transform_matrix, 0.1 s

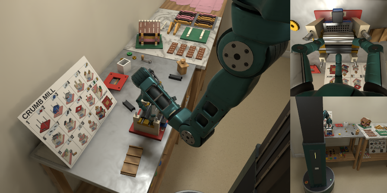R 373 -193 968, 13 1 -99, 46 88 7, 63, tips 0 -50 152, 43 25 153, -17 10 147. Base. Camera 130 437 1700, 28 -67 -69, -92 -38 0
matrix: -0.877 0.464 0.128 0.373 0.468 0.884 0.007 -0.193 -0.110 0.066 -0.992 0.968; gripper: 0.063; thumb: 0.000 -0.050 0.152; index: 0.043 0.025 0.153; middle: -0.017 0.010 0.147
base: 0.000 0.000 0.000

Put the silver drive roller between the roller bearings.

matrix: -0.877 0.464 0.127 0.373 0.468 0.883 0.008 -0.193 -0.109 0.067 -0.992 0.968; gripper: 0.049; thumb: 0.000 -0.045 0.151; index: 0.036 0.022 0.152; middle: -0.017 0.010 0.146
